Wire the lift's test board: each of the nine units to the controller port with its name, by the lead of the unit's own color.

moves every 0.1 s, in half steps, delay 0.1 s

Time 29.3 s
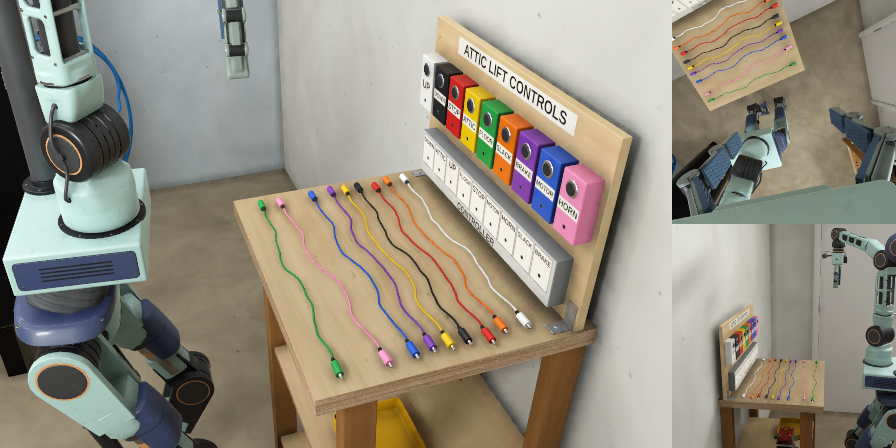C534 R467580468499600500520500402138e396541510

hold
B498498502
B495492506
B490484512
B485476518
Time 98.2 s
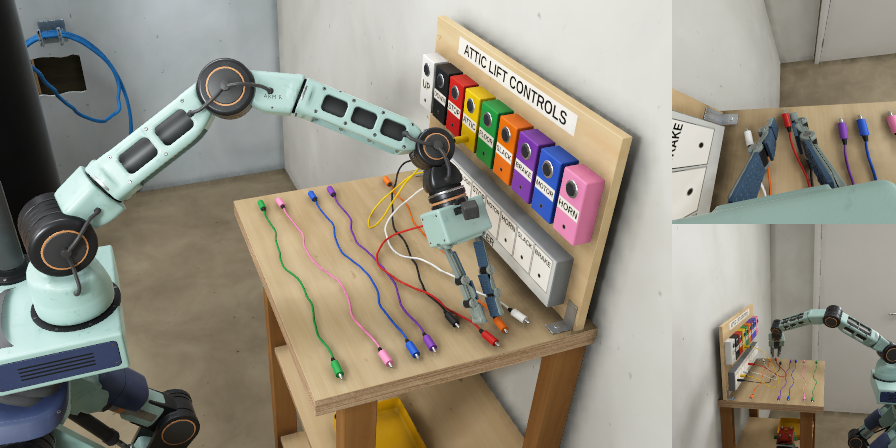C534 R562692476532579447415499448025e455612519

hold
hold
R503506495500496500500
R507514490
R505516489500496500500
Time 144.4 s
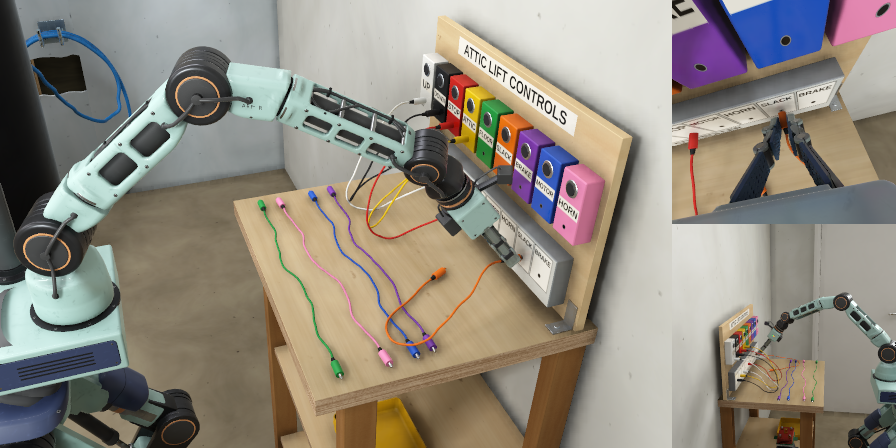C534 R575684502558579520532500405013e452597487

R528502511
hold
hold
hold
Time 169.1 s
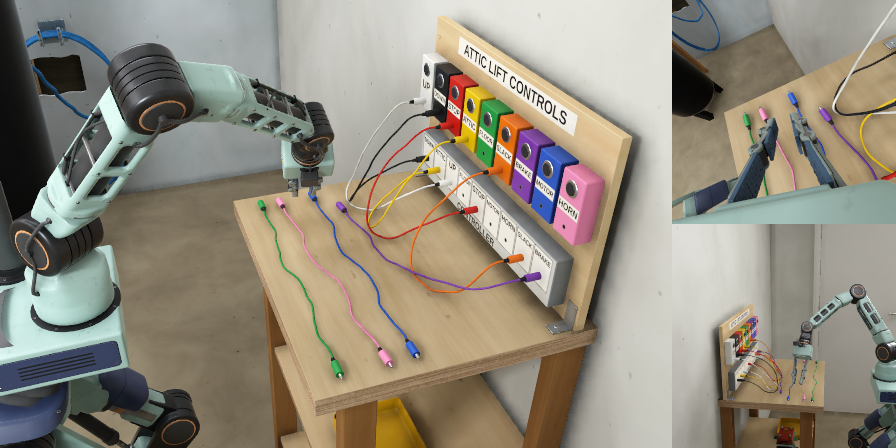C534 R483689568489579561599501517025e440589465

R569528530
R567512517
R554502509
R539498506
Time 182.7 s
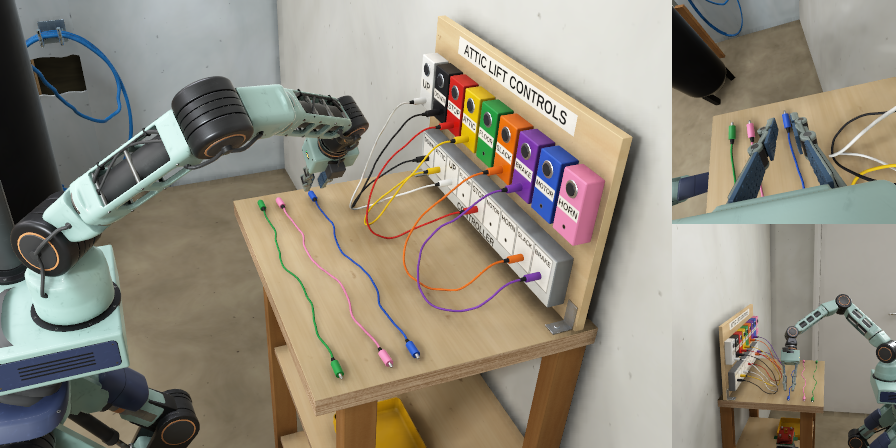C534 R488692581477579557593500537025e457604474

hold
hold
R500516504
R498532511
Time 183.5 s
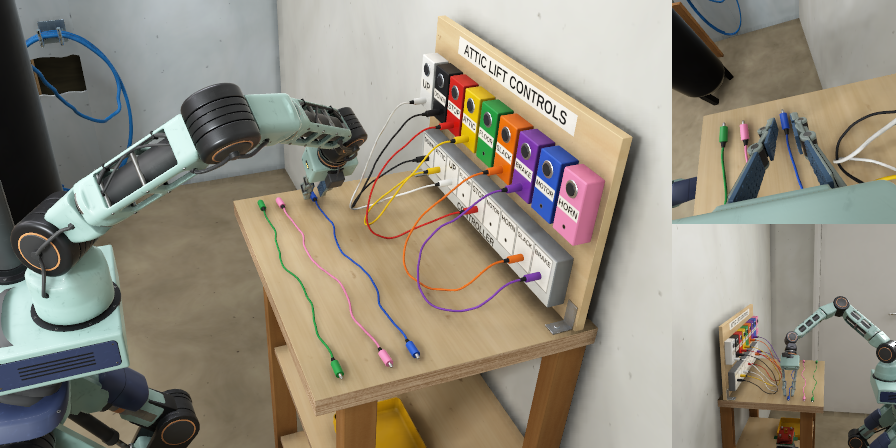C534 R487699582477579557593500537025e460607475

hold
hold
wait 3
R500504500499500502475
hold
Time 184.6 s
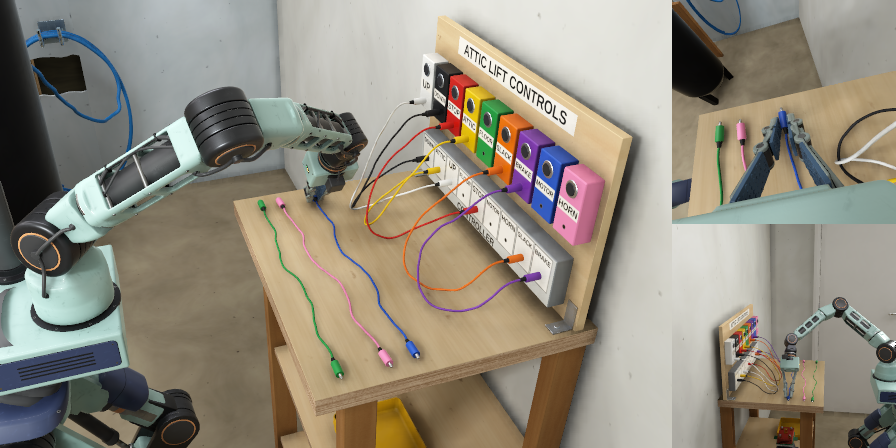C534 R487701582477579557593500537013e461608475

R501488498
R507464497
R513436494500506500500
R518416488500512500500
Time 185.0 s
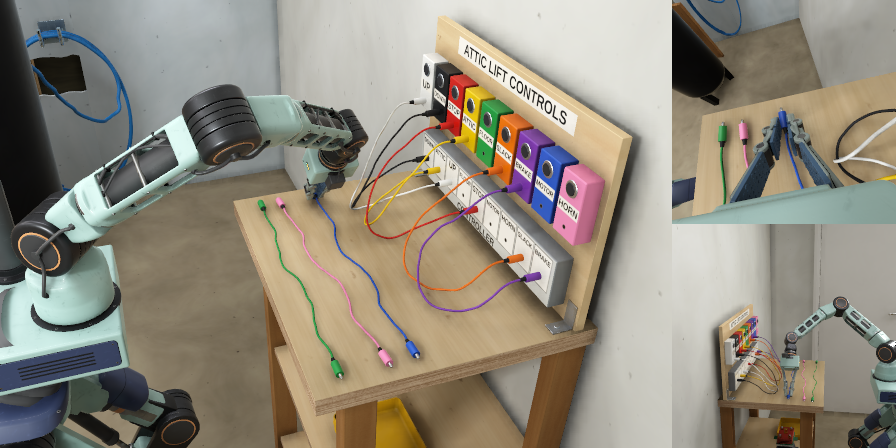C534 R488697582477579557593500537012e459607475

R516406482500520500500
R514406478500530500500
R511412476500536500500
R511416472500536500500e425442483
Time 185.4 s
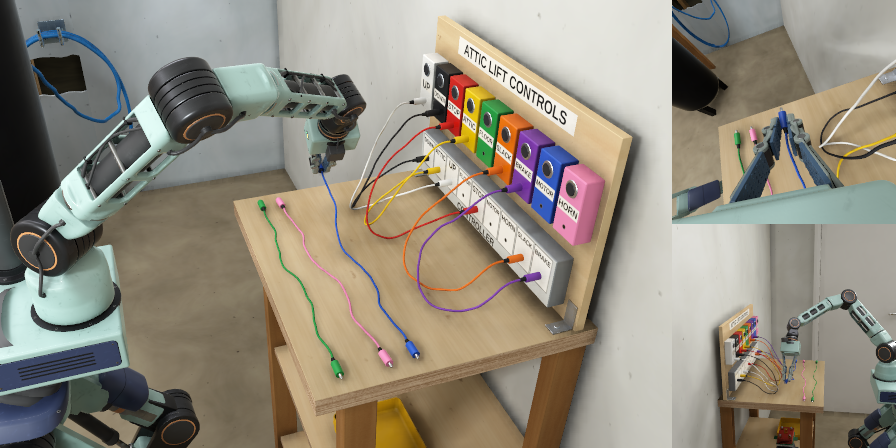C534 R492678579486579560598500522012e448595472

R516418465502534501500e424450484
R519424455502536501500e422452492
R525436447499536502500
R531452437499536502500
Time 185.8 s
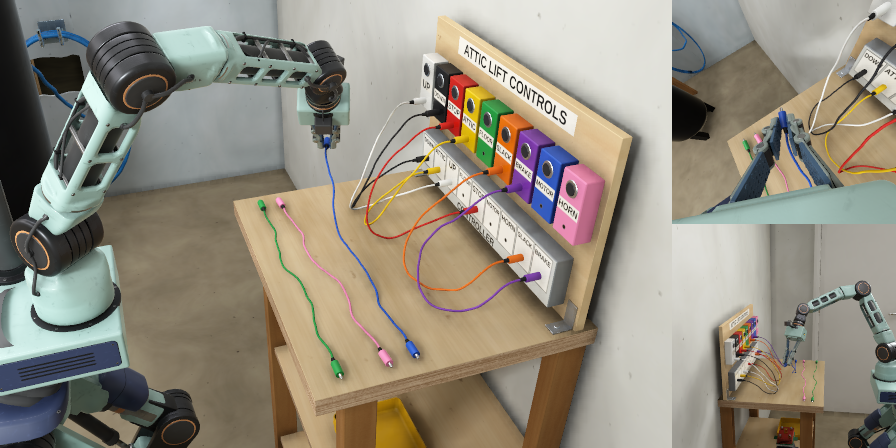C534 R495660571503579562600500494012e431583469

R539468430500536500500
R543482426500536500500
R546494425500536500500
R548504422500536500500
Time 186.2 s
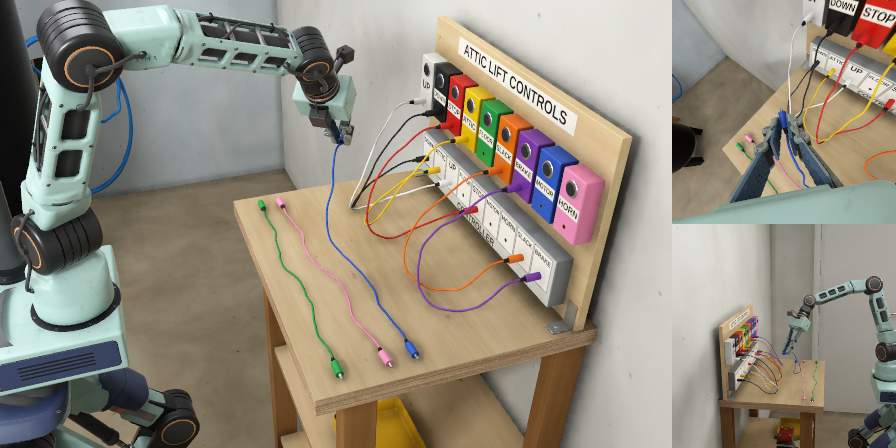C534 R503652556520579558595500468012e417576469

R548510422498536499500
R551514426498536499500
R553520429498536499500
R555522433500538500500
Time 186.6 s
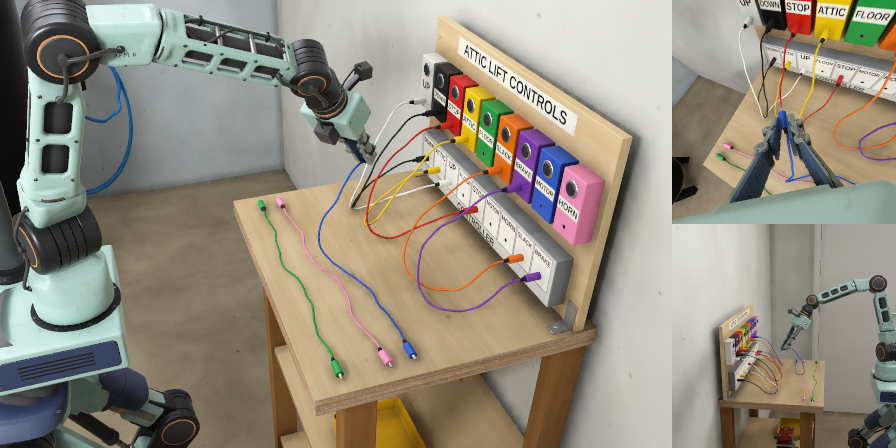C534 R514654539535579551582500443012e412574470

R560526441500538500500
R565532451498536499500
R571540472498536499500
R572546496500538500500
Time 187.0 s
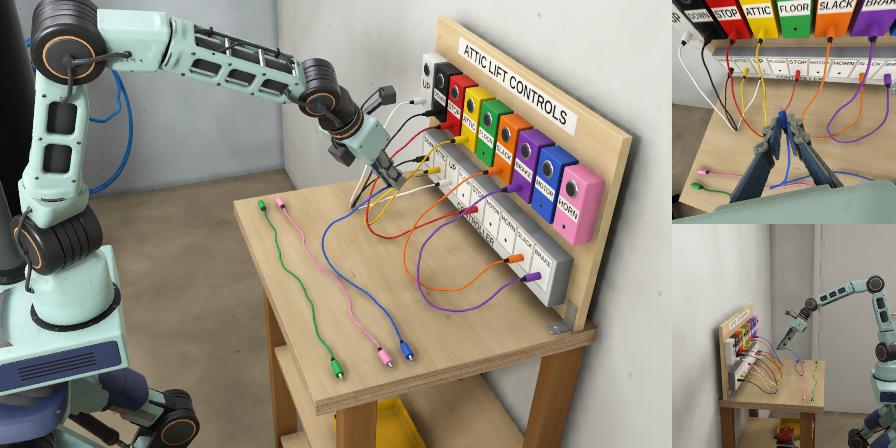C534 R527660526547579540564501423012e415575471

R572552514500538500500
R575554517498536499500
R575552517498528499500
R573550512499518497500
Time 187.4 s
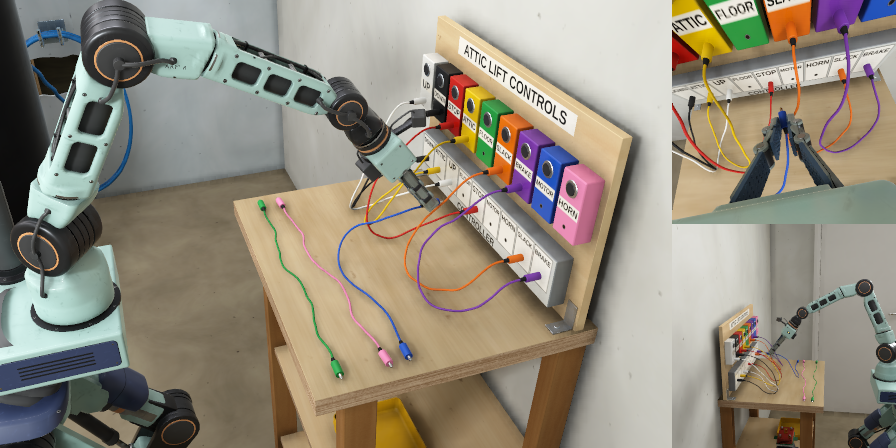C534 R543671527555580525541501409012e429580481

R566546505
R556540503
R543528499
R529520500500500500500
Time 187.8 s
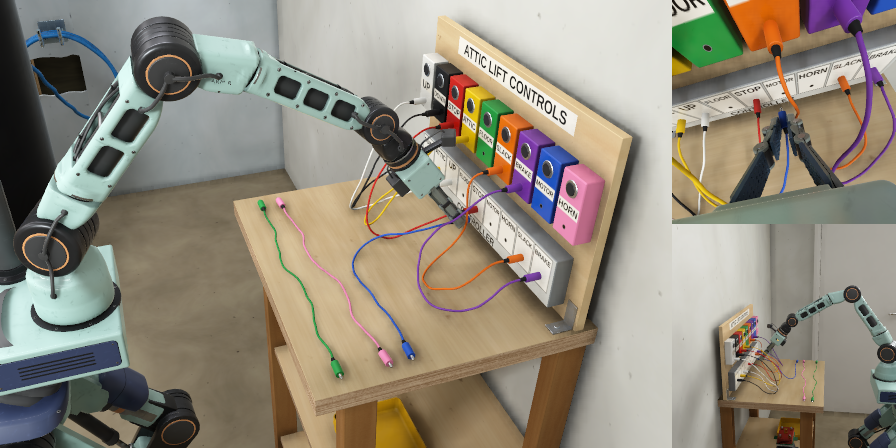C534 R557681528557579520533500406012e442588486

R514512500
R507504500
hold
hold
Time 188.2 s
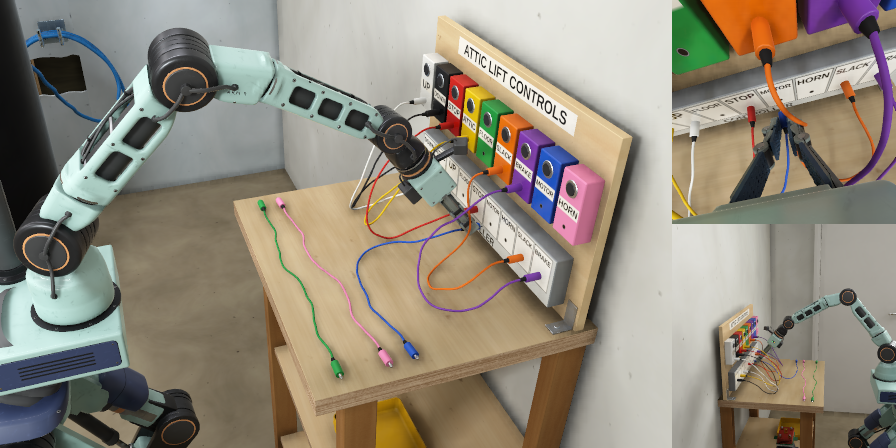C534 R561684528557579520533500406012e446591487

hold
hold
hold
R508500503500502500500
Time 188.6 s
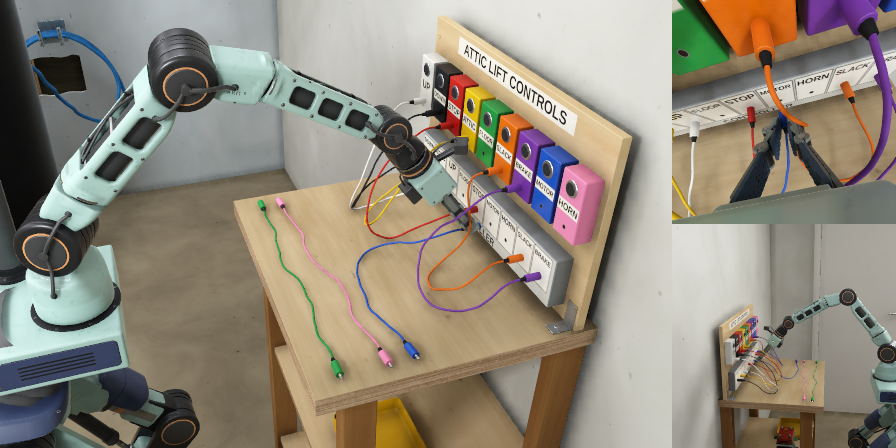C534 R561684528557579520533500406012e446591487

R515500503500504500500
R517500504
R512500503
R509500504
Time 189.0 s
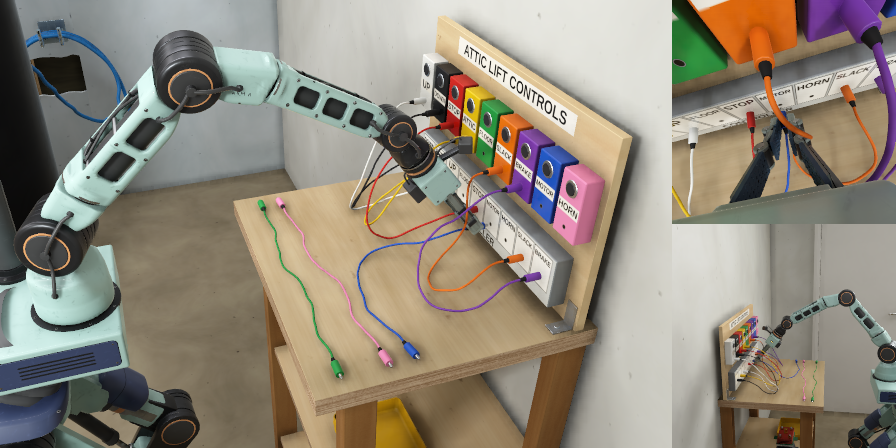C534 R564684529558579519532500405012e447593488

R511500505
R516500505501498498500
R522500507500496496500
R528500509502496494500
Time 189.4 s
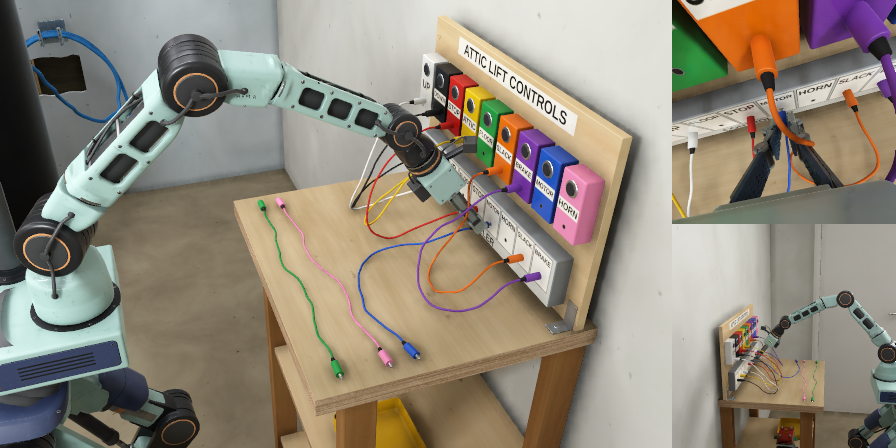C534 R566684529558580519532500405012e449594488

R531500511
R527500510503500495500
hold
hold
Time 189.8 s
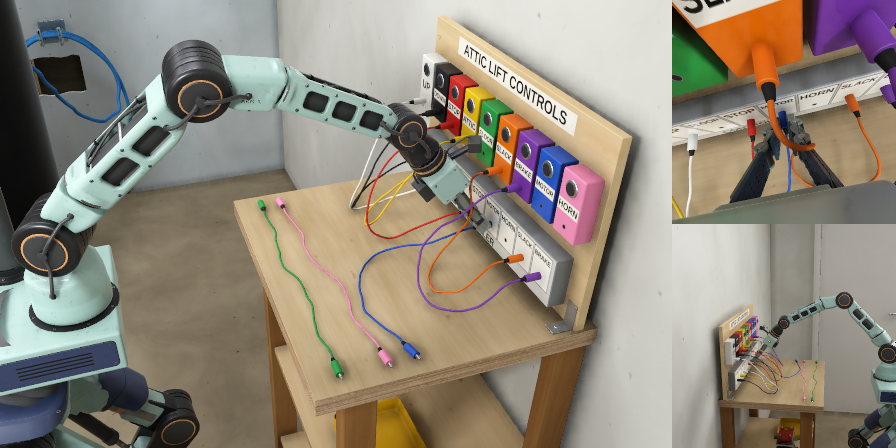C534 R567684530557580520533500406012e451596488

R511500505500500496500
R498500499501500498500
R496500500
hold
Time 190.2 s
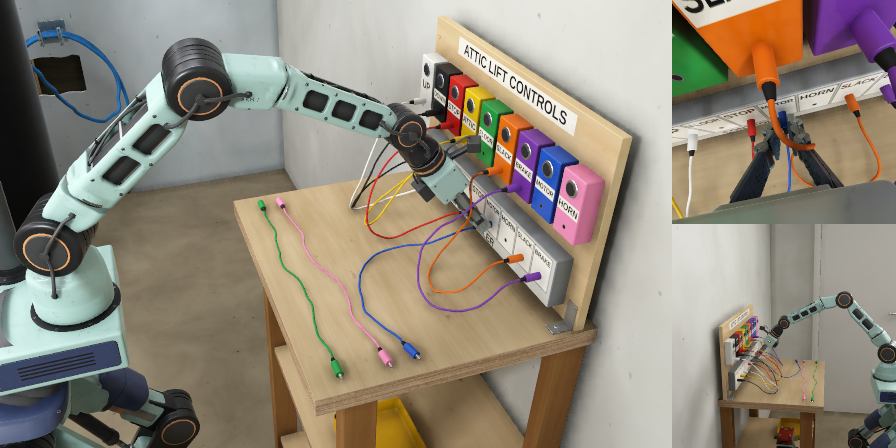C534 R567684530557579520533500406012e450595488

hold
hold
hold
R496498500499500502512
hold
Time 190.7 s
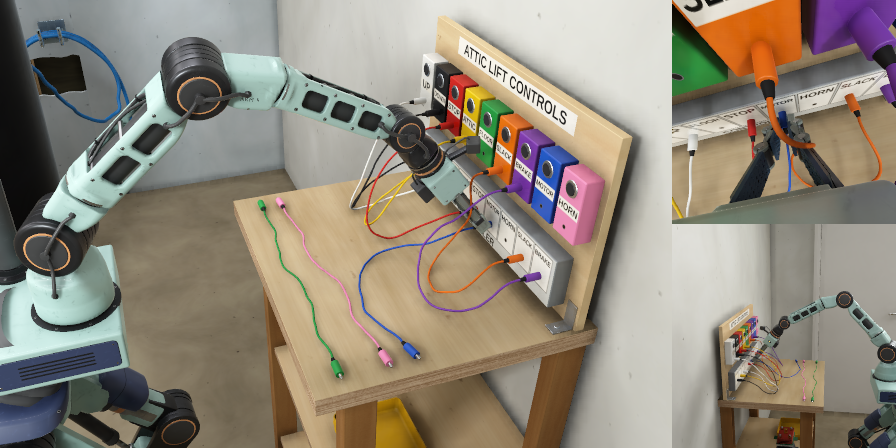C534 R567684530558579520533500406012e450595488

hold
hold
R489490495
R464472486500502500500
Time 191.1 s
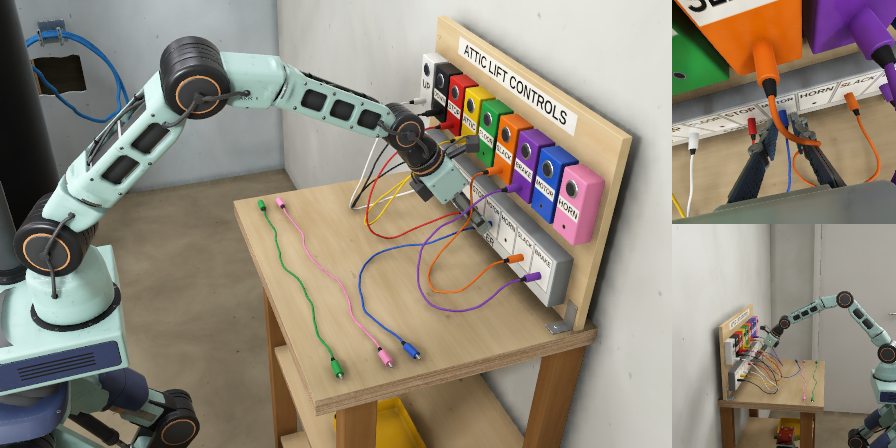C534 R566684530557580520533500406025e449595488

R443454477500510500500
R432446473500520500500
R432448473500530500500
R436454470500534500500
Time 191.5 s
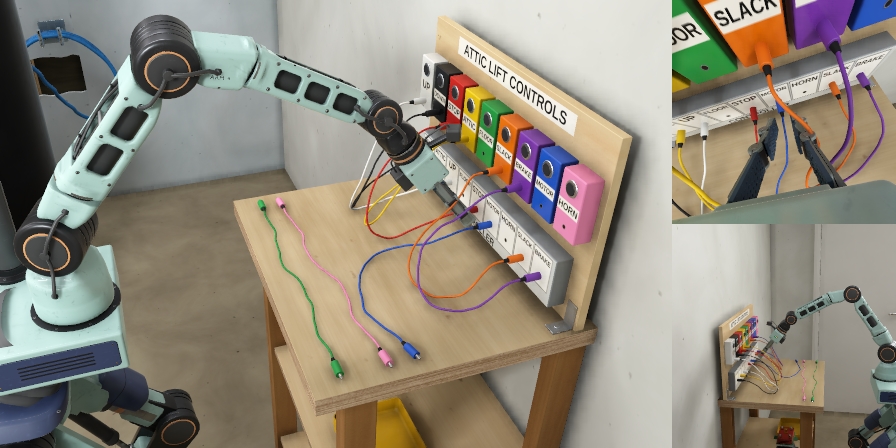C534 R556676525559579516526500403025e438585489

R442460467500536500500
R443462463499538502500
R445468457499538502500
R446474451499538502500
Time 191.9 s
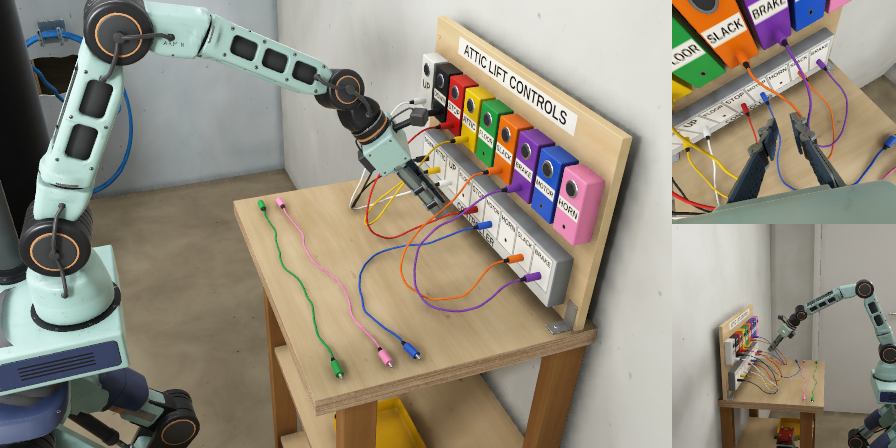C534 R543666518561579500500500400025e422577495

R452482445499538502500
R457490441499538502500
R466502435499538502500
R475512432500536500500
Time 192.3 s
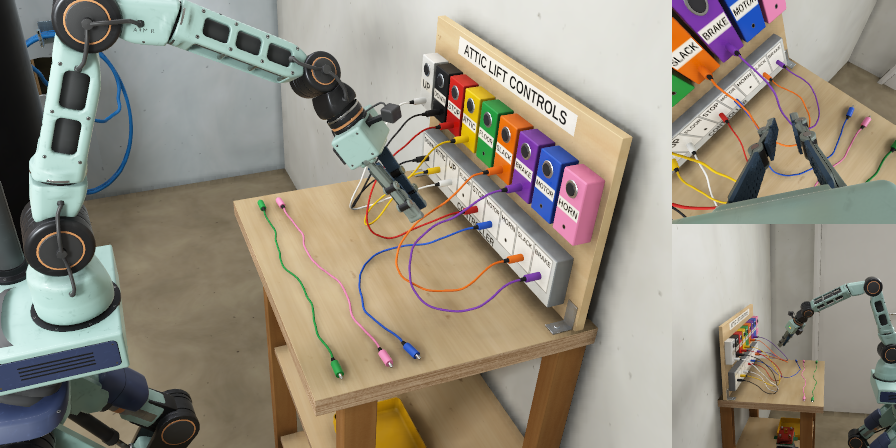C534 R532662507559579483472500404025e412574495

R483522431500536500500
R488528430499538502500
R494534432499538502500e532510506
R496538436500536500500
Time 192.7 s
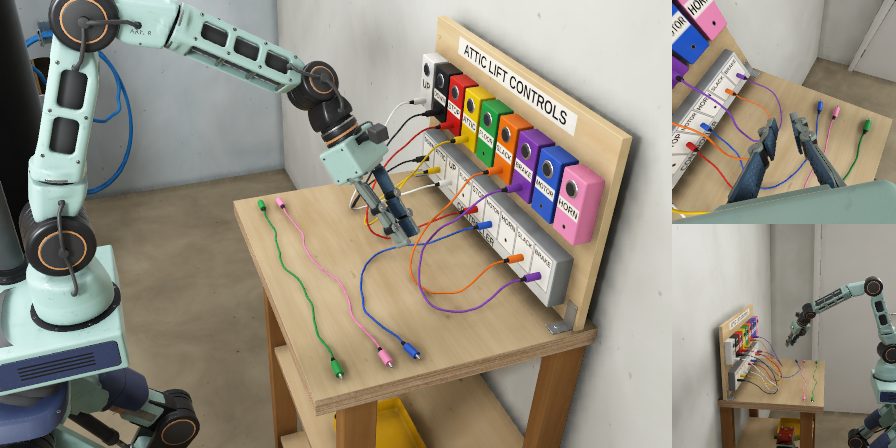C534 R527666491552579467447500415025e413574496

R496544436500536500500
R498550441499536502500
R500556445497532501500
R503560452498526499500
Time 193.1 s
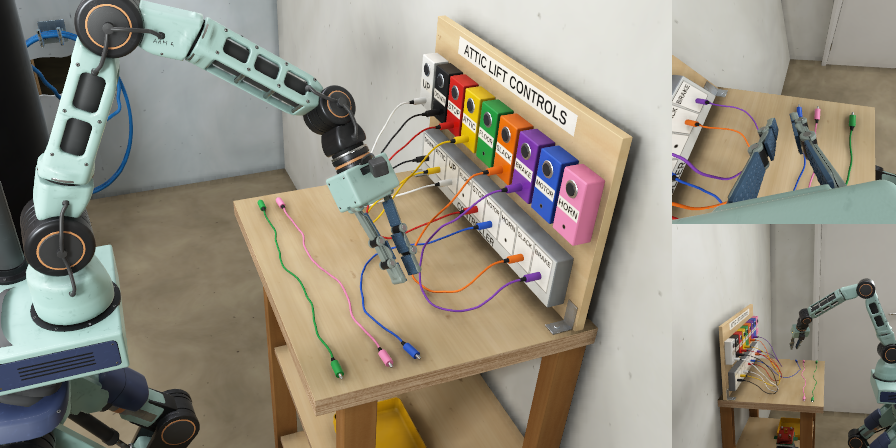C534 R527675478540579454426499433025e422577498

R502560461500516500500
R502556471
R503544481
R502530489
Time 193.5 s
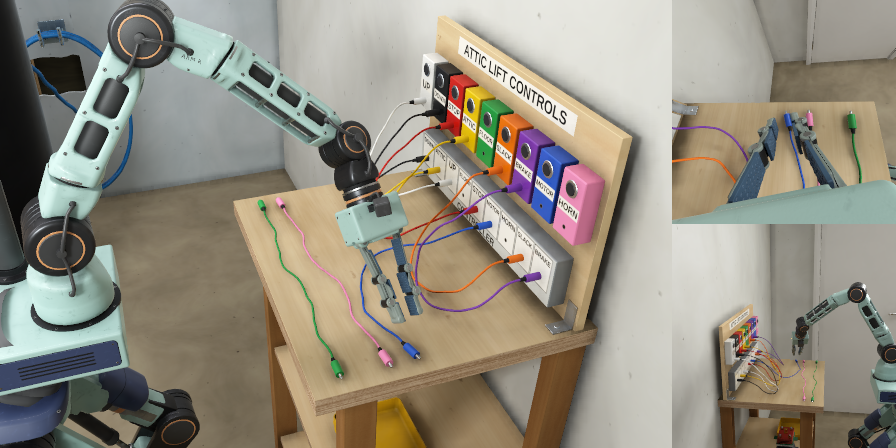C534 R527688469534579449418499443025e431582501

R500518496
R501508498
hold
hold
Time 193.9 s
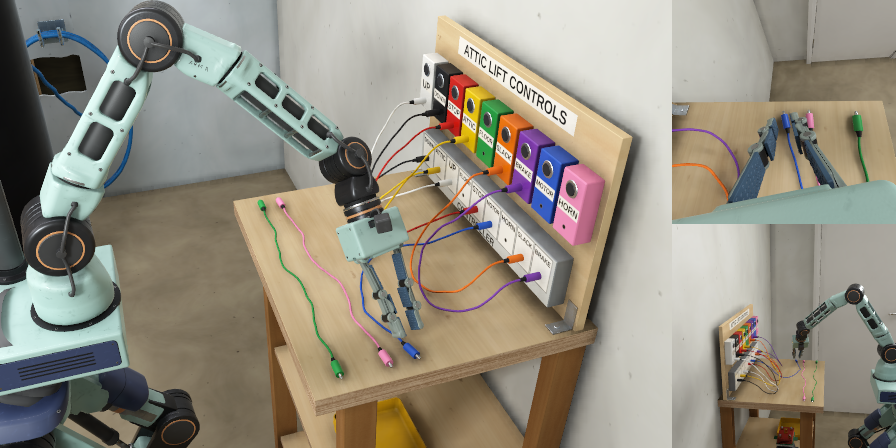C534 R528693467534579449418499443025e433584502

hold
hold
R505516496500502500500
R509532494
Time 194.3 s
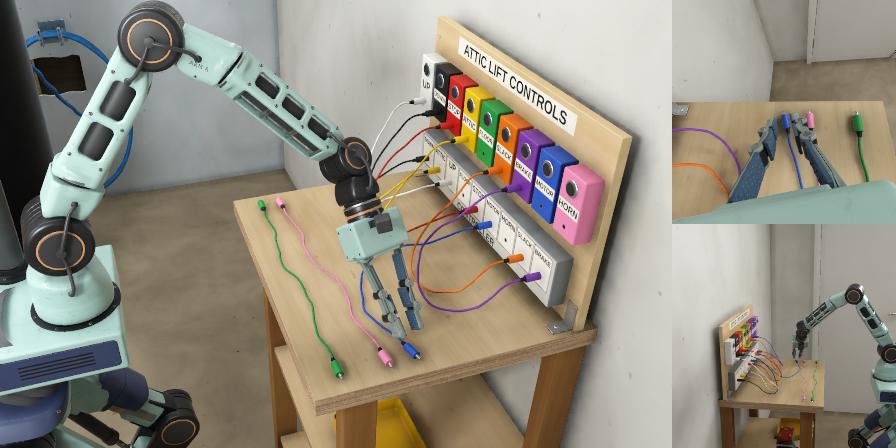C534 R528693467534579449418499443025e433584502

R507536493
R502528497
R500520500
R501514503
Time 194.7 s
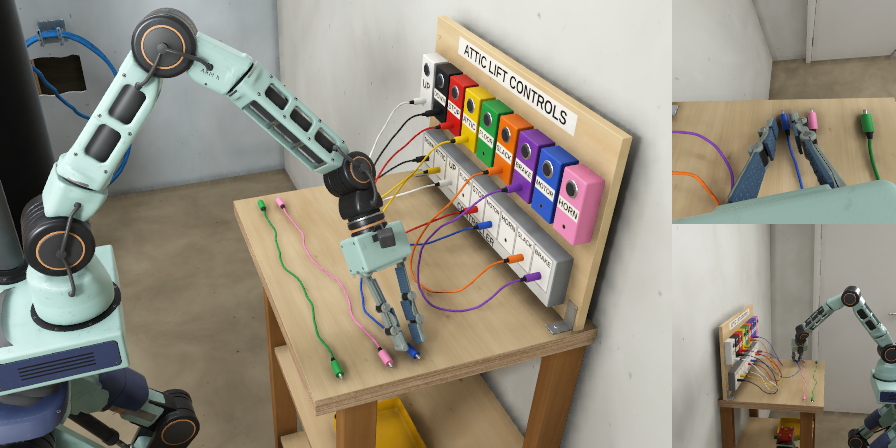C534 R529699466534579449417499444025e437587504

R502508501
hold
R500506500500500500500
hold
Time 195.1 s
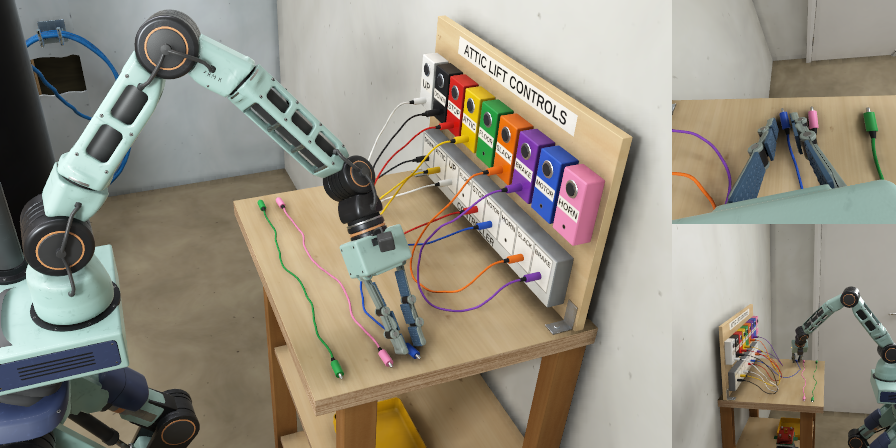C534 R529700466534579449417499444024e438588504

hold
R500506500500500500490
R500506500500500500490
R500506500502500501490
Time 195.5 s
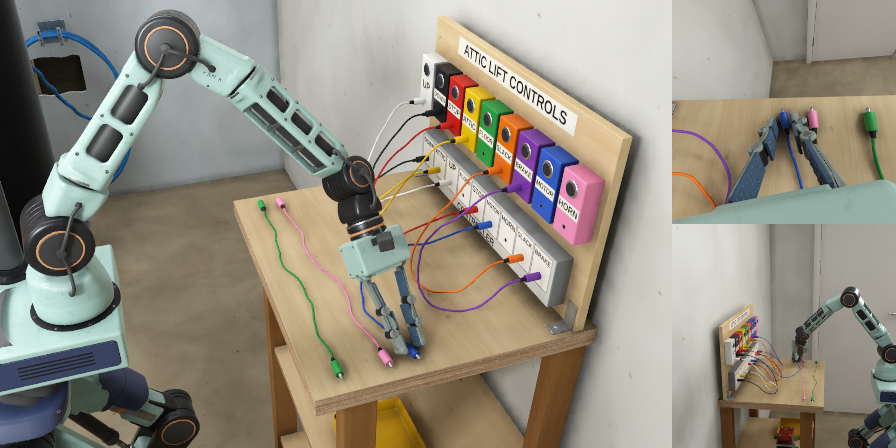C534 R529700466534578448417499444023e438588505

R502506501502500501481
hold
hold
hold
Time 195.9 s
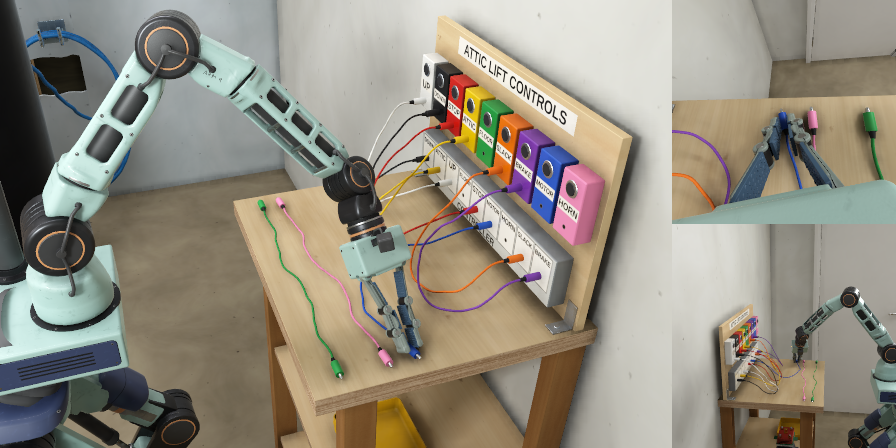C534 R529701466534579448417499444013e438588505

hold
R502500504
R503478507500498500500
R502450511500494500500
R503432514500480500500
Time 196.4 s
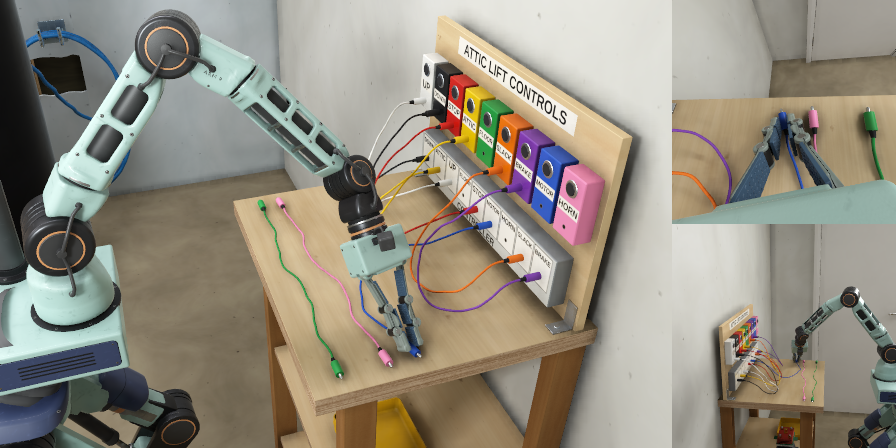C534 R529699467534579448417499444013e437587504

R506432513500468500500
R508436513500464500500
R512438515500462500500
R517440518500462500500
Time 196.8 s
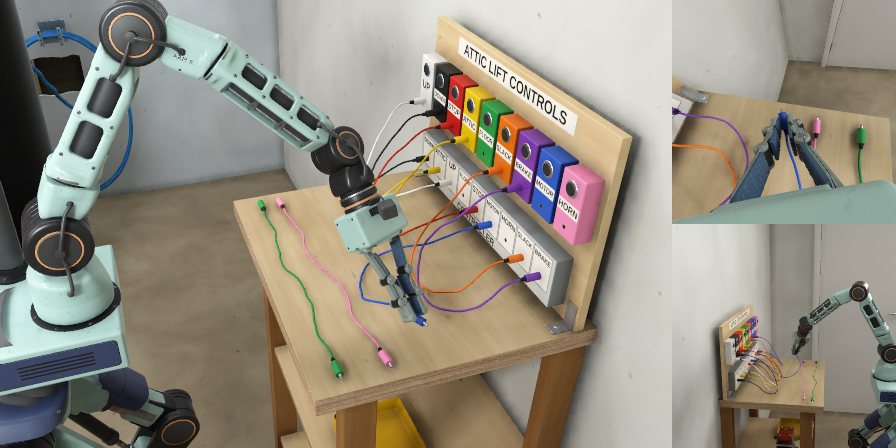C534 R530685470544579457430499428013e427580498

R520444520500462500500
R525448521500462500500
R529450521500462500500
R535454523500462500500
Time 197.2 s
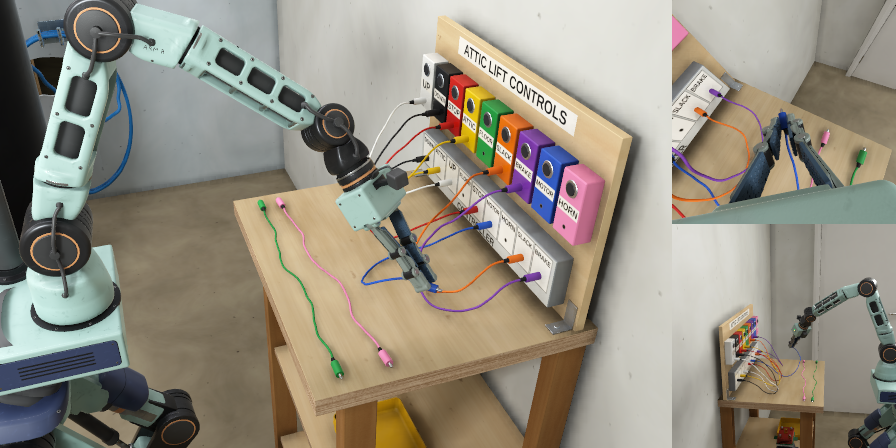C534 R535673474554579471454499411013e419575491

R540458526500460500500
R543464526500460500500
R547468526501462498500
R549476527501462498500
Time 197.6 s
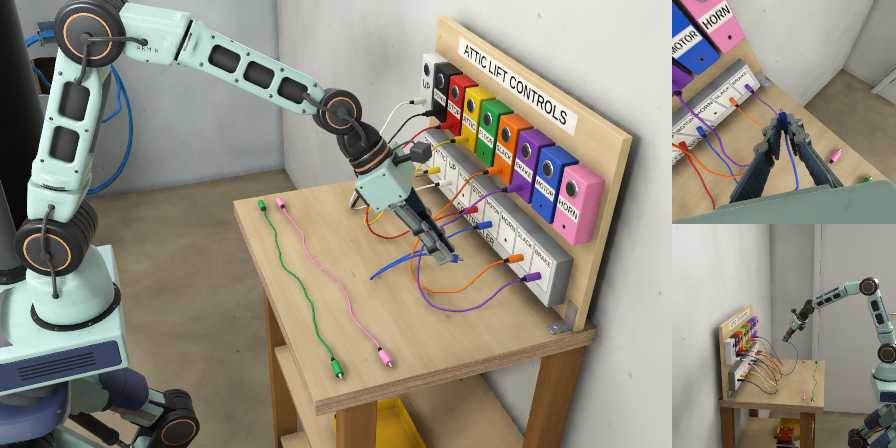C534 R543663479560579488481499402013e419575485

R551478528500460500500
R554484528500460500500
R555488529500462500500e550532452
R558492528501462498500e555538452
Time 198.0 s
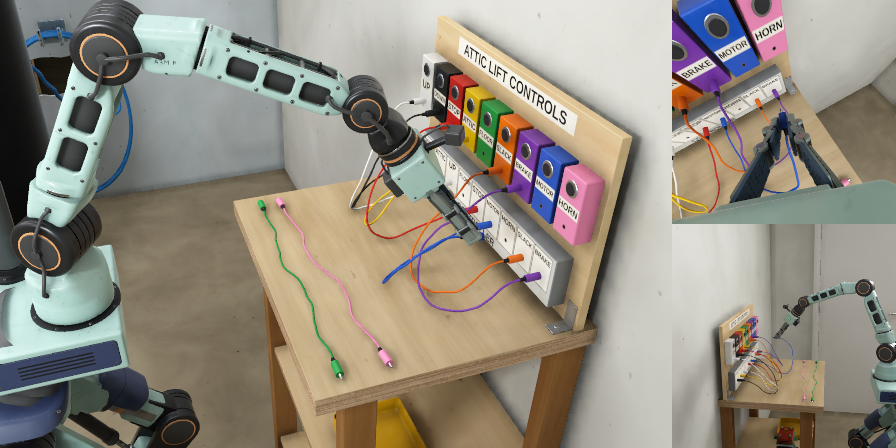C534 R554659485560580506509500400013e427579477

R557494525501468498500e556540465
R555498529501478498500
R551502528
R538502522498498499500
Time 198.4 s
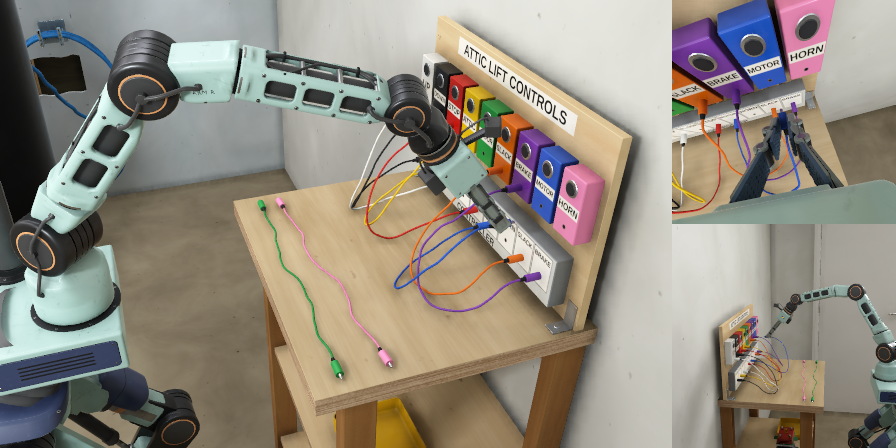C534 R566657491557579520532501405013e439588470

R526502515
R512500508
hold
hold
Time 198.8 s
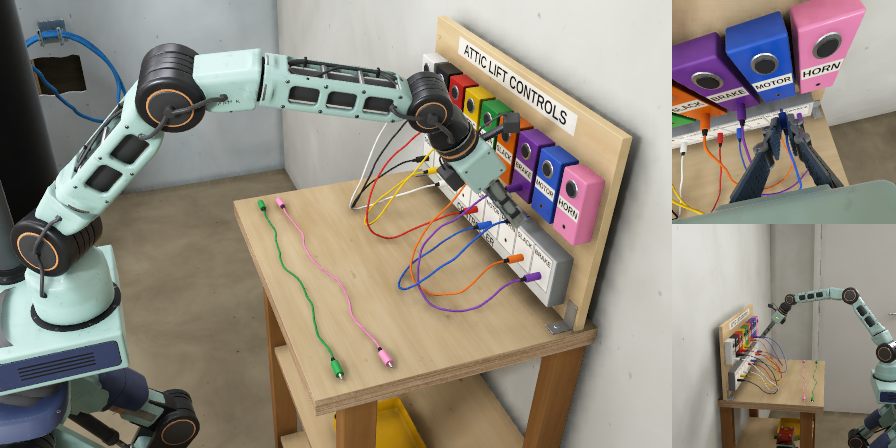C534 R573658495557580520533500406013e445592472

hold
hold
R504486500500502500500
R509476501500504500500
